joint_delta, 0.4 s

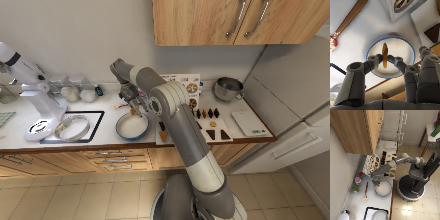R joints -43 44 8 60 -36 96 137, 518 493 135, -3 -5 -100, -43 -90 6, 8, tips 0 -17 175, 30 98 175, 0 15 178, -30 98 175. Torso joints 740. Base. Head 11 47. Camera 18 172 695, 67 13 -73, 18 -98 0

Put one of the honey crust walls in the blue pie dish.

R434599467344501568638492t500507497i500500500m500489496r500500500 B500500500 E500500
